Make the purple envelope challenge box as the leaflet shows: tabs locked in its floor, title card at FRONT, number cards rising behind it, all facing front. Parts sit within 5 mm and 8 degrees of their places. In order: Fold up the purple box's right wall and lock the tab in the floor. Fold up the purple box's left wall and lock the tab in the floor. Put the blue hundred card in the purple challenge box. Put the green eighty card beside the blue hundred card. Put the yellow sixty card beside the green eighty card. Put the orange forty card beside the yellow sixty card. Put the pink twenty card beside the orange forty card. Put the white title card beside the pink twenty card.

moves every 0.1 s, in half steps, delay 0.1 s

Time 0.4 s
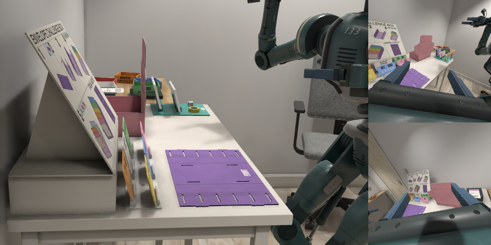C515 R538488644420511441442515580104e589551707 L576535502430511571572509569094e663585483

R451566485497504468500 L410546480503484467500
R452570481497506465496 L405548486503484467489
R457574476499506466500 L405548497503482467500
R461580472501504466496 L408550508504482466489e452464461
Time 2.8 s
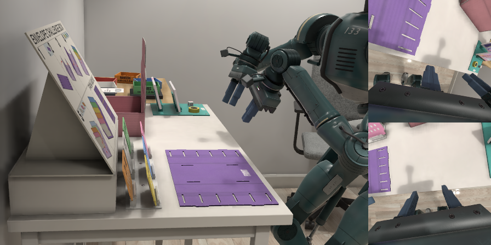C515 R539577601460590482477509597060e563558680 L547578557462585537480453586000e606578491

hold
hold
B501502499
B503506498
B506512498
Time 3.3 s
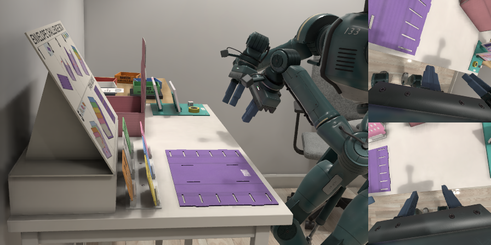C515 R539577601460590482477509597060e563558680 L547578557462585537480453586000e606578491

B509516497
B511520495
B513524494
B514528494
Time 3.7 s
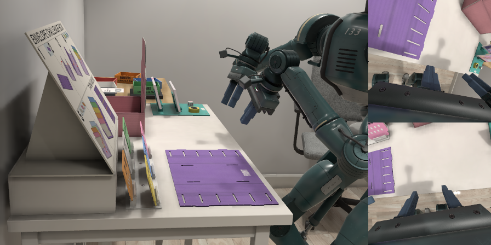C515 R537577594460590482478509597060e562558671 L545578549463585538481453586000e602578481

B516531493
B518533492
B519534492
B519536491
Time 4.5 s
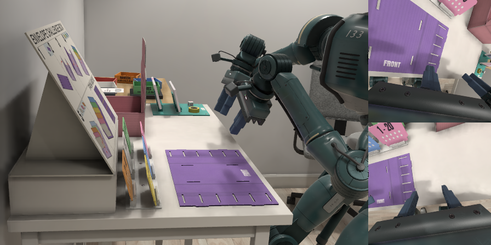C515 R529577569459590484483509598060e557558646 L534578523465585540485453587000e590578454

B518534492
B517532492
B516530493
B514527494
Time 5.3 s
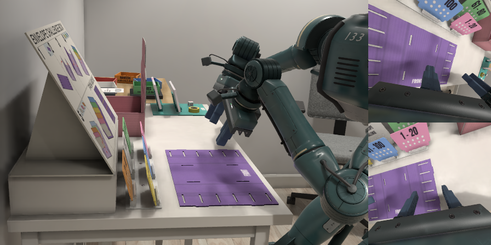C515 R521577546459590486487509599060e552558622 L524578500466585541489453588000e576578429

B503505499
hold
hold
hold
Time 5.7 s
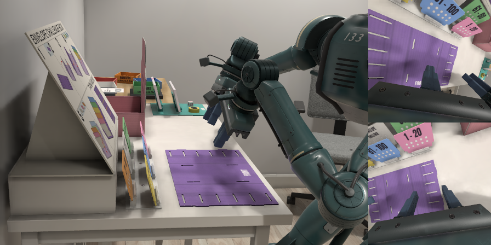C515 R520577543459590486487509599060e552558619 L523578498467585541489453588000e575578426

hold
R497524500 L496526499
R493550499 L493552499
R492570500 L490570499500498500500
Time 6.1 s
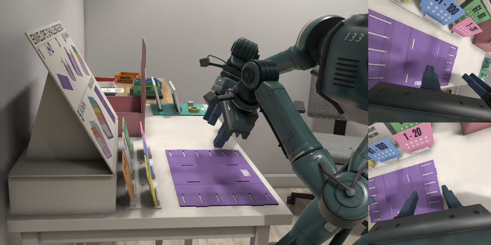C515 R520579543459590486487509599060e552559620 L523580498467585541489453588000e576579426

R492576500 L489576498
R493566499 L491566498500498500500
R494546497 L493550499
R497524500 L497540500
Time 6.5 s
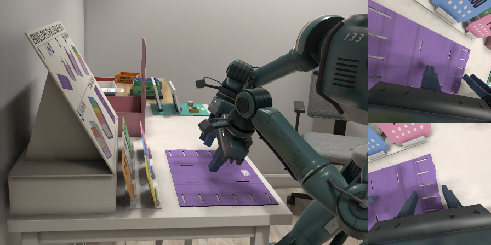C515 R518594543459590487487509599060e558564621 L521595498466585541488453588000e583583425

L500532500
R499502501 L501530499
L501530499
hold
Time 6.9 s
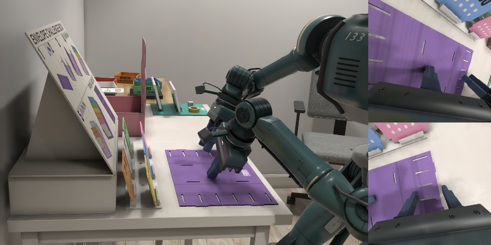C515 R518597543458590486487509599060e559565622 L520598498464584542489452587000e585584424

L501530499497500494500
hold
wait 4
R496502499
hold
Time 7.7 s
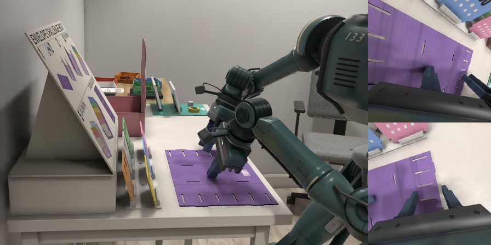C515 R517597543458590486487509599060e559565622 L520598498465583542489451587000e585584424

hold
hold
R497512494501500499500
R495522490
R498518485501500499500
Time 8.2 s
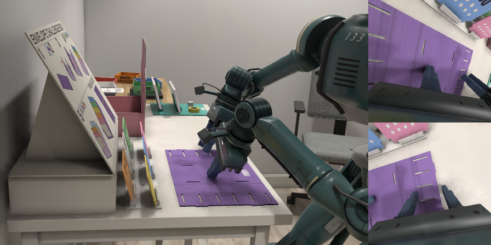C515 R517598543459590487487509599060e559565621 L520598498465583542489451587000e585584424

R499514480
R501512479
R499504480
R499478486487498496500
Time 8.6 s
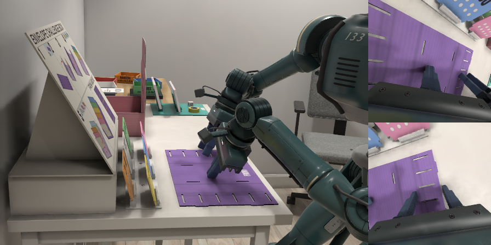C515 R517599541458590490488505599062e557567618 L520598498465584542489452587000e585584424

R499448486477498495500
R503434464470498497500
R505444450469498498497
R501486479470498497500
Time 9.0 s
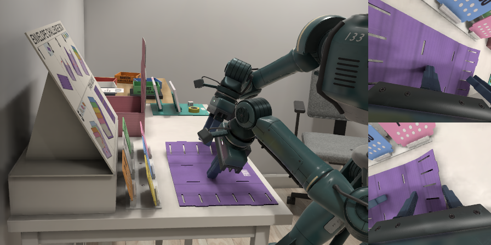C515 R517589538460589478489519598062e556565619 L520598498465584542489452587000e585584424

R494532527472498496495
R491556549474498495500
R492554536476500497490
R496524507476500497500
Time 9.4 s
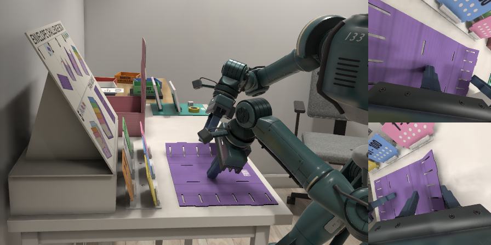C515 R517593542463585463488535593056e567563629 L520598498465584542489452587000e586584424

R501496482476500497487
R502490469486500498500e496504496
R503494470497500500486
R502506477513500501500
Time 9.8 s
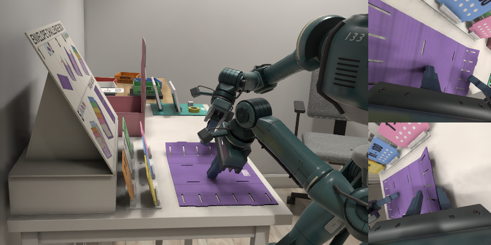C515 R517595541464579451489548587035e572562633 L520598498465584542489452587000e585584424

R501516487523500502486
R497520494531500504500
R497522497538500505489
R498518496541500505500
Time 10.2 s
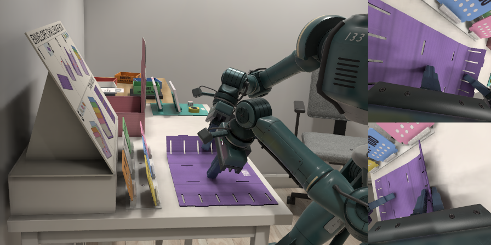C515 R517597538462585463488535593013e566566627 L520598498465584542489452587000e585584424

R497516500541500505500
R497514500541500505500
R499516499543500504500e449496440
R499518499543500504500e442478444
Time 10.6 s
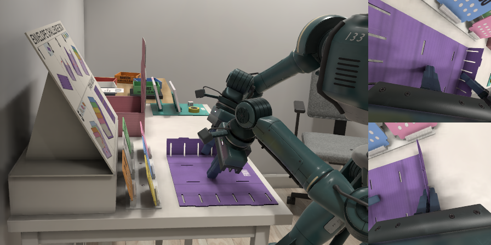C515 R518599538458590489487506599004e556569615 L520598498465583542489452587000e585584424

R499520499538500503495e445470447
R499520499524502500500e466482466
R497522500
R497522500503500497500
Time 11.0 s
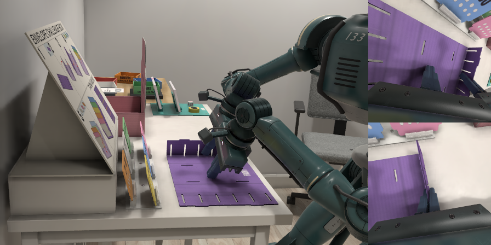C515 R518598537455588511487481597003e545563605 L520598498464583542489451587000e585584424

hold
hold
R499522501503500497500
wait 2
R499518501488500495500e510492525
R499516501474500493517e516480547
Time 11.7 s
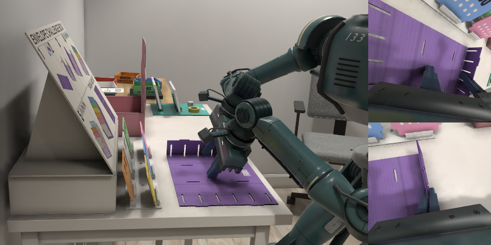C515 R518599537455589508487484598002e545562607 L520598498465583542489451587000e585584424

R499514501481500494500e513486536
R499512499493500496500e505496513
hold
R500514492
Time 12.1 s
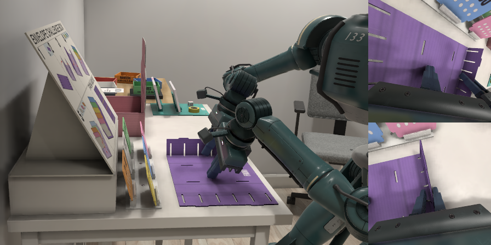C515 R517599538456590500487494599018e547560612 L520598498465583542489452587000e585584424

R499516486488500495500
R502514477476500494497
R503494476474500495500
R503466476477500495500
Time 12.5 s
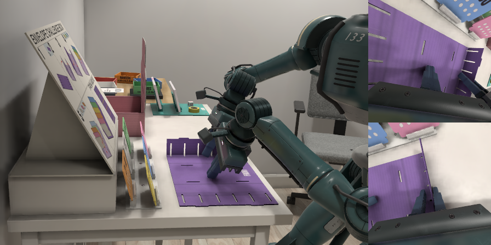C515 R518598535459590489488506599017e549560615 L520598498465584542489452587000e585584424

R503444464474498495503
R505444450473498497506
R506472449480498498500
R505504456487498499509
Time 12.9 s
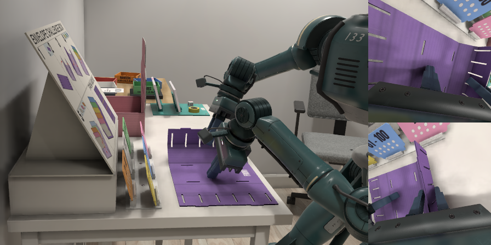C515 R519588529460588476488521597025e548559614 L520598498465584542489452587000e585584424

R501524479496498499500
R497528506506500500497
R495540523517500502500
R494550527527500503489
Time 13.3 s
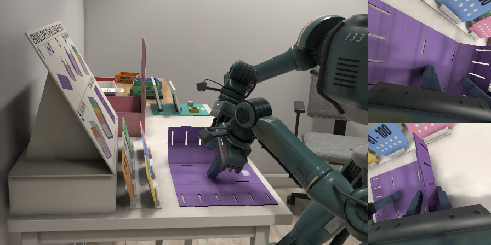C515 R519592528460589478488518598034e548561613 L520598498465584542489452587000e585584424

R494552521530500503500
R497548506530498503487
R498544496534500501500e468498446
R500528492534500501500e456480438
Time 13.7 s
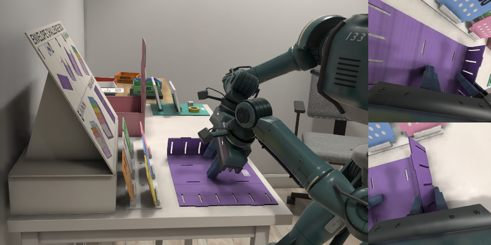C515 R518599532457590496487498599022e547562609 L520598498464583542489452587000e585584424

R499514501e471470473
R496508510500498497507e492470517
R496508513483500495500e513482545
R496508510474500493522
